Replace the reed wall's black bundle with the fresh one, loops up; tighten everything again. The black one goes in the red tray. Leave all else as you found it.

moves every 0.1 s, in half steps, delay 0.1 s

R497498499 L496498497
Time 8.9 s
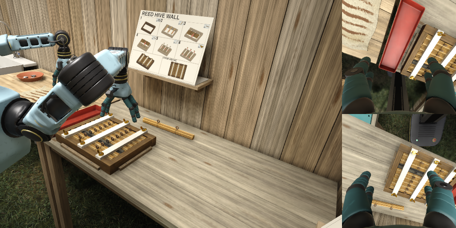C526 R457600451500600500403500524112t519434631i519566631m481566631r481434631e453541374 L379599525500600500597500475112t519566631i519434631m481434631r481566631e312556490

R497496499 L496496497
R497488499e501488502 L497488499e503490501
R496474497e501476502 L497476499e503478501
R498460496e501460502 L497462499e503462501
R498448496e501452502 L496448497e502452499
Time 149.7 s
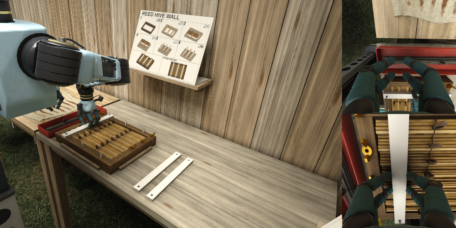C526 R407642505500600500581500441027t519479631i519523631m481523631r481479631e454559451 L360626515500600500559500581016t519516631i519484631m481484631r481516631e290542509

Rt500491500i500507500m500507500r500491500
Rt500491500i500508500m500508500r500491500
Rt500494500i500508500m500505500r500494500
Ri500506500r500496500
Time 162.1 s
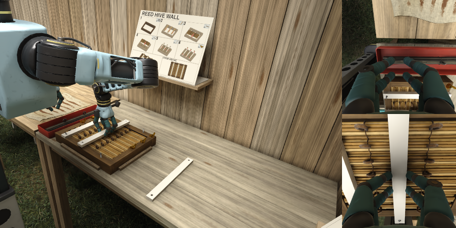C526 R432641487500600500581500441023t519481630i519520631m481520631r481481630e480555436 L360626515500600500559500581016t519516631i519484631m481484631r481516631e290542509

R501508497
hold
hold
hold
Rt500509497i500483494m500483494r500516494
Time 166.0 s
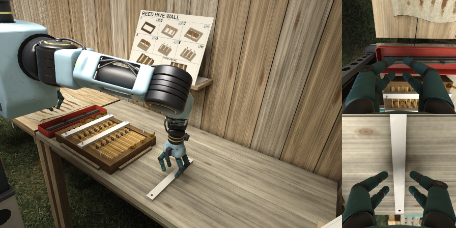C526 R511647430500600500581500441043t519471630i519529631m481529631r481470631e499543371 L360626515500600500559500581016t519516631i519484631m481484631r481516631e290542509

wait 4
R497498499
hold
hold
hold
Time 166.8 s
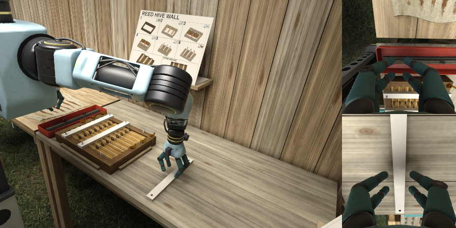C526 R510647430500600500581500441043t519471630i519529631m481529631r481470631e499543371 L360626515500600500559500581016t519516631i519484631m481484631r481516631e290542509

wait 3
R499516498
R498534496e501520515
R498544496
R498540496
R499524498
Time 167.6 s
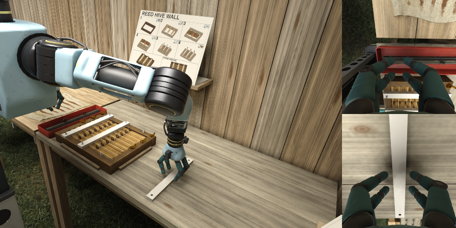C526 R510652430500600500581500441043t519471630i519529631m481529631r481470631e499546374 L360626515500600500559500581016t519516631i519484631m481484631r481516631e290542509

hold
hold
hold
Rt500500501r500500501
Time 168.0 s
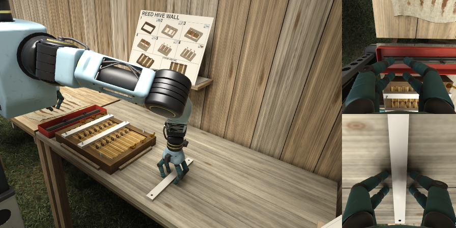C526 R510654430500600500581500441042t519471631i519529631m481530631r481471631e499547375 L360626515500600500559500581016t519516631i519484631m481484631r481516631e290542509

hold
Rt500504500i500496500m500495500r500504500
Rt500505500r500505500
Ri500496500
Rt500505500i500496500m500495500r500505500
R501502497t500505500i500496500r500505500
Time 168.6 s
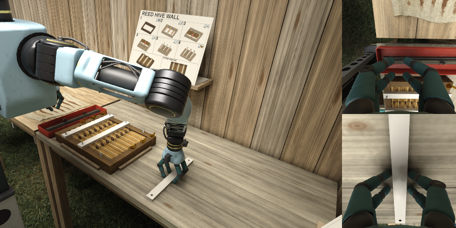C526 R510654430500600500581500441034t519476631i519525631m481526631r481474631e499547374 L360626515500600500559500581016t519516631i519484631m481484631r481516631e290542509

Ri500496500m500495500r500505500
Rt500505500i500496500m500495500r500505500
Rt500502500i500496500m500495500r500505500
Rt500499500i500501500m500499500r500505500
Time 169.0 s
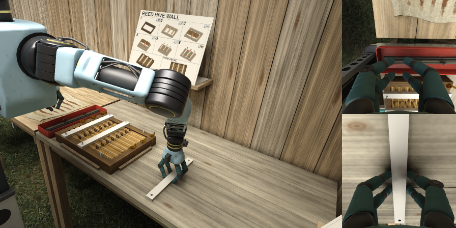C526 R510654430500600500581500441028t519478631i519523631m481523631r481479631e499547374 L360626515500600500559500581016t519516631i519484631m481484631r481516631e290542509

Rt500504499i500495499m500494499r500505499
Rt500512496i500482494m500482494r500517494
Rt500520492i500471487m500471487r500528487
R499500498t500521491i500468485m500468485r500531485
R499494498
R499484498m500469485
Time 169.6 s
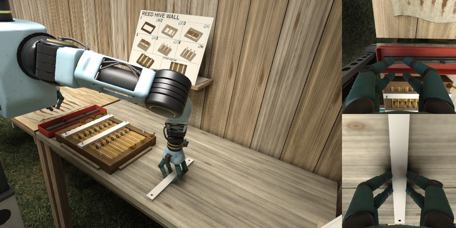C526 R510654429500600500581500441024t519481630i519521631m481521631r481481630e499547374 L360626515500600500559500581016t519516631i519484631m481484631r481516631e290542509

R499472498
R497452499
R497428499
R488408507
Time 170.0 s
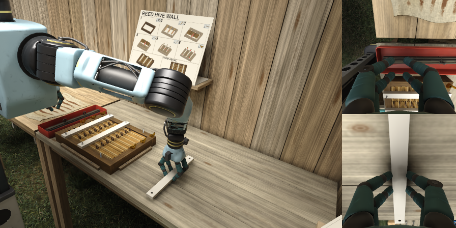C526 R510649429500600500581500441024t519481630i519521631m481521631r481481630e498544370 L360626515500600500559500581016t519516631i519484631m481484631r481516631e290542509

R470398520
R443416541
R412450564
R391484580e522500572
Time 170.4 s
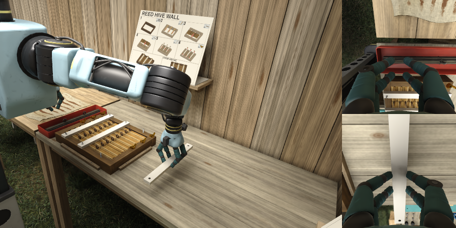C526 R505633434501600500581500441023t519481630i519521631m481521631r481481630e498542368 L360626515500600500559500581016t519516631i519484631m481484631r481516631e290542509

R380502590
R377506592
R376506590
R379506584
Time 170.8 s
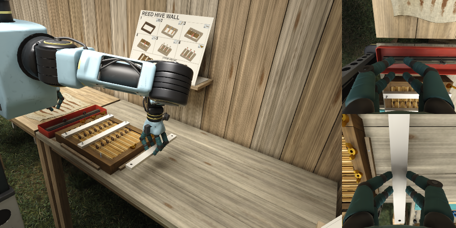C526 R485633449501600499581499441023t519481630i519521631m481521631r481481630e501543385 L360626515500600500559500581016t519516631i519484631m481484631r481516631e290542509

R390506578
R406504565e489516599
R424504553e487512579
R449502536e489506556
